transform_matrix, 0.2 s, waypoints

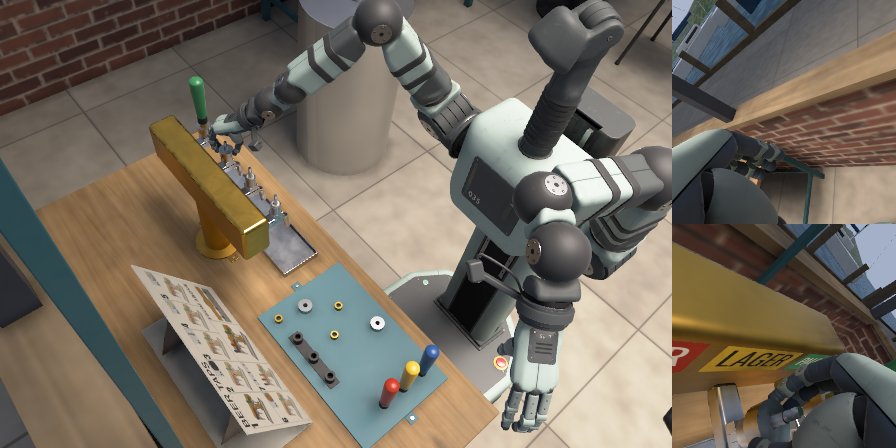R 475 -510 250, 5 -6 -100, 62 -78 8, 27, tips 13 20 104, 20 59 105, 5 60 104, -9 34 52. L 498 302 542, 1 0 -100, -66 -75 -1, 81, tips 13 10 103, 18 -89 104, 3 -89 105, -11 -90 102. Base. Camera 862 337 1237, -39 -43 -81, -80 60 7
right matrix: 0.783 0.619 0.055 0.475 0.622 -0.781 -0.060 -0.510 0.006 0.081 -0.997 0.250; gripper: 0.027; thumb: 0.013 0.020 0.104; index: 0.020 0.059 0.105; middle: 0.005 0.060 0.104; ring: -0.009 0.034 0.052
left matrix: 0.750 -0.661 0.008 0.498 -0.661 -0.750 0.000 0.302 0.006 -0.005 -1.000 0.542; gripper: 0.081; thumb: 0.013 0.010 0.103; index: 0.018 -0.089 0.104; middle: 0.003 -0.089 0.105; ring: -0.011 -0.090 0.102
base: 0.000 0.000 0.000

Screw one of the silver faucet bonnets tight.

right matrix: 0.785 0.618 0.056 0.474 0.620 -0.782 -0.060 -0.511 0.007 0.081 -0.997 0.251; gripper: 0.013; thumb: 0.015 0.037 0.099; index: 0.019 0.046 0.102; middle: 0.005 0.050 0.102; ring: -0.009 0.034 0.051
left matrix: 0.750 -0.661 0.008 0.498 -0.661 -0.750 -0.001 0.301 0.007 -0.005 -1.000 0.542
